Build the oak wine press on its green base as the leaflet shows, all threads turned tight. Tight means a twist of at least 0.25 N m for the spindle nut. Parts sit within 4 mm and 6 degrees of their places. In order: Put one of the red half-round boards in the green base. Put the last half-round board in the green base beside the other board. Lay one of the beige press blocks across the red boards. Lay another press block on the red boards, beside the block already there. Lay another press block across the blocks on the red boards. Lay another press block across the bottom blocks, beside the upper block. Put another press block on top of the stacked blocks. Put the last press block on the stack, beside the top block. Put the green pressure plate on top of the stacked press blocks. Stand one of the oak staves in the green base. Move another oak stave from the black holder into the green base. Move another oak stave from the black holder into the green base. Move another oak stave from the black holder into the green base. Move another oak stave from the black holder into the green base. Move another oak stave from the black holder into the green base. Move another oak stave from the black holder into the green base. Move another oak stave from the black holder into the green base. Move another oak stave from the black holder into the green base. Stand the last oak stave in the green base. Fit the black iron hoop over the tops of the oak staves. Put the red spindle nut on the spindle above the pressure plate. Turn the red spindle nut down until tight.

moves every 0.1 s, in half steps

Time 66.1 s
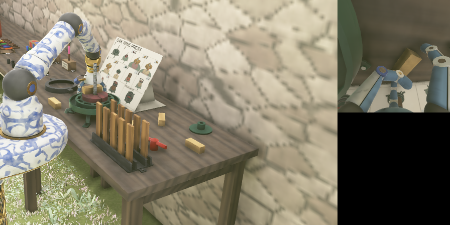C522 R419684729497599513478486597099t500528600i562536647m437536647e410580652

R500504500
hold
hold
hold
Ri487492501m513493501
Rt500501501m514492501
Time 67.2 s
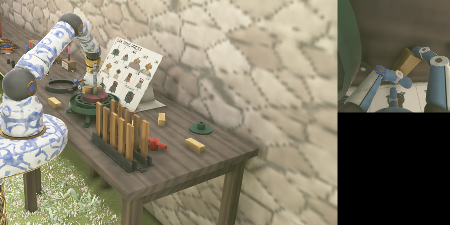C522 R419685729497599514478486597076t500528602i548525647m452525646e410580652

Ri486497498m516496498
Ri482497497m520497497
Ri478497498m523498498
Ri475498498m525499498
hold
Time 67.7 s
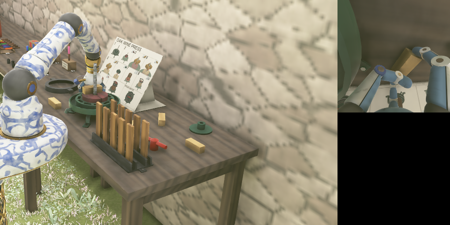C522 R419685729497599514478486597075t500528603i548526646m453526646e410580652

hold
R500494500
R500484500
R500466500
R506450498
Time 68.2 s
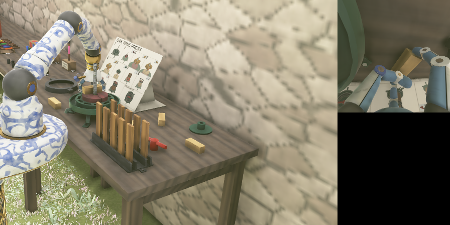C522 R419679729497599514478486597076t500528602i548527646m453527646e410578651

R531440492500498500500
R562436485500494500500
R586442473500490500500
R595452462500488500500
R595458449500484500500
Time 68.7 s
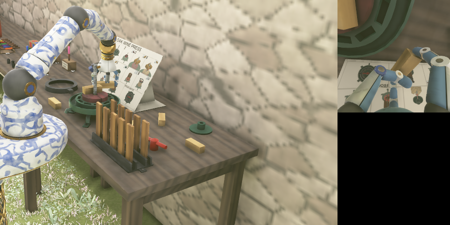C522 R439664722496599514470486594076t500528602i548527646m453527646e418572642

R590462438498482501500
R579466425498482501500
R565470412500480500500
R541472399500480500500
R516476392498480501500
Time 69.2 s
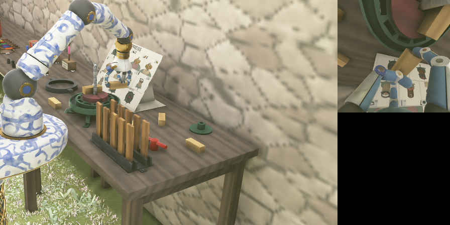C522 R456656698494599513453486587076t500528603i548527646m453527646e427562626

R487484391498480501500
R459492398500480500500
R436498411498484501500
R428504431498490501500
R439508459499494503500
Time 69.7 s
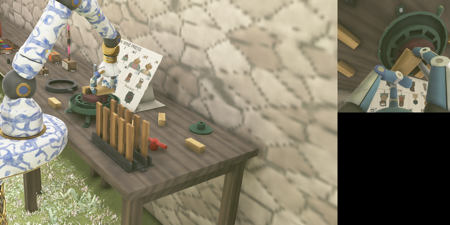C522 R442655675493599512441486580076t500528602i548527646m453527646e418548608

R459510482
R480506496
R494502500498500501500
hold
hold
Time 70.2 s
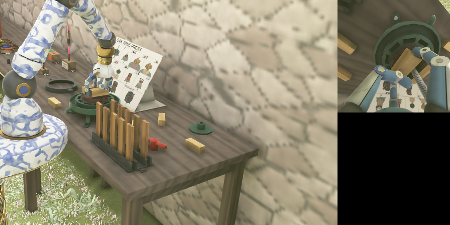C522 R439656673492599511441486580076t500528602i548527646m453527646e416546607

R497500505
R495502510
R492510513501502497500
R490516514
R492514509
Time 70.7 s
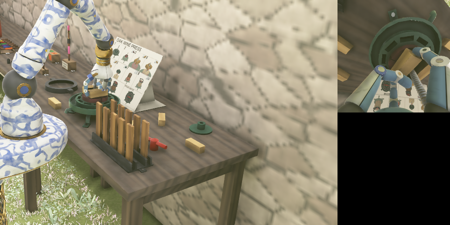C522 R437659676493599511442487580076t500528603i548527646m453527646e416547609

R499508504502500499500
hold
hold
hold
hold
Ri509505500m490505500
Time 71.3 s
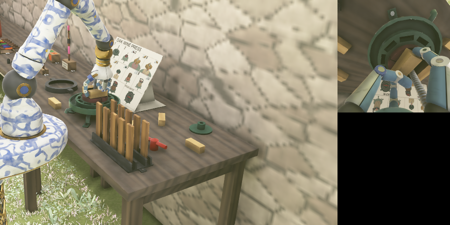C522 R437659677493599512441486580076t500528603i548527646m453527646e416547610

Ri514508499m485509499
Ri517510497m480511496
Ri513507498m486508498
Ri506504500m494503500
Ri500501502m501500502
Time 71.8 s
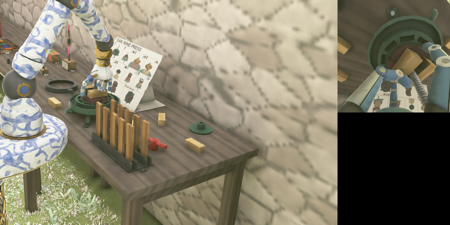C522 R437660677493599512442486580105t500528603i566537645m434538645e416547610

Rt500500498i497499502
Rt500499497m503499501
hold
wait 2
R501494497
R505484494
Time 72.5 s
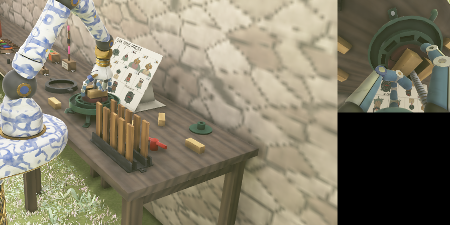C522 R437659676493599512442486580100t500527600i563536647m437537646e416547609

R507464489t500501501
R508442487
R498416488499496498500t500501501
R482402495497488499500t500500502
R456410514497470499500t500500501
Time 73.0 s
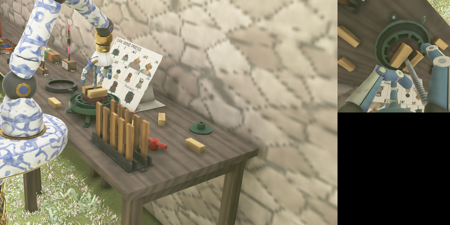C522 R437641674494599512438487578100t500528601i563536647m437537646e408542602

R436432531497450497500t500499498
R423458541495436497500
R418482547496432499500
R420504551497432499500t500500499
R422518552498434501500
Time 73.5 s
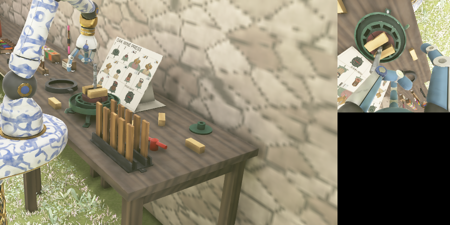C522 R416631685492600504406491532100t500527599i563536647m437537646e405542607

R425532553498436501500
R427544555499438503500
R429554554499440503500t500500501
R431562553499440504500
R437572552499444504500t500500502
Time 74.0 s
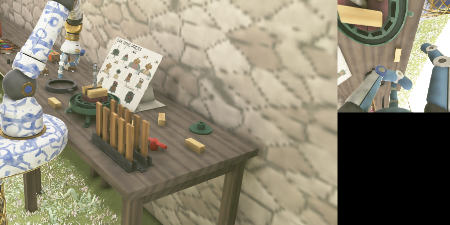C522 R396644699490599496404489473100t500528600i563536647m437537646e411554626

R442580550501448504500
R451588543502456506500t500501502
R465590534502464506500
R481574521503480501500t500500498
R492550509502494499500t500499497
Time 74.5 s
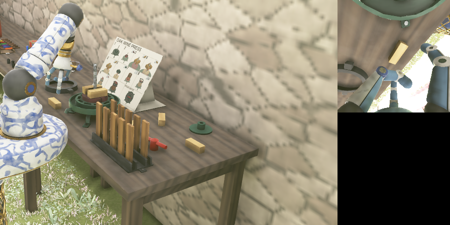C522 R384667710489599491421486440101t500528601i563536647m437537646e412571644

R498522501
R502506499
hold
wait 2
Rt500500501
R500498500
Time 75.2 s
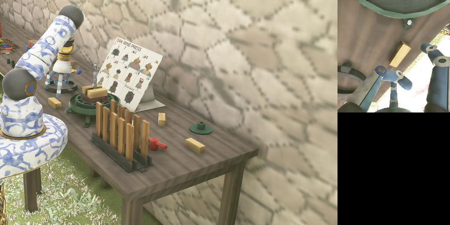C522 R384670710489599491421486440100t500527600i563536647m437537646e413572645

Rt500501502
hold
Rt500501502
Rt500500501
Rt500499498
R500504500t500499497
R500512500
